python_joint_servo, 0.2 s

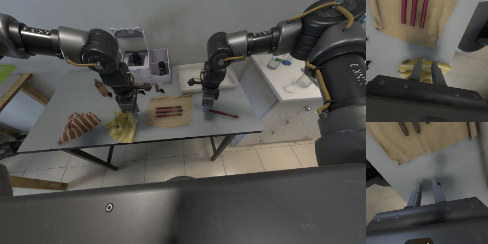R joints 102 21 -111 104 -70 6 97, 506 -154 67, 1 0 -100, 97 -24 0, 27. L joints 109 24 -115 114 -68 9 88, 477 181 98, 1 0 -100, -100 -1 -1, 24. Torso joints 627. Base. Head -5 58. Camera 119 -6 558, 53 -5 -85, -9 -100 0
right.servo_j([1.777, 0.360, -1.945, 1.821, -1.229, 0.108, 1.688])
right.gripper.move(0.027)
left.servo_j([1.901, 0.426, -2.008, 1.993, -1.185, 0.149, 1.539])
left.gripper.move(0.024)
torso.move(0.627)
base.move(0.000, 0.000, 0.000)
head.move(-0.089, 1.011)

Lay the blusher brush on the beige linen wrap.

right.servo_j([1.775, 0.484, -1.983, 1.862, -1.223, 0.079, 1.659])
head.move(-0.090, 1.010)
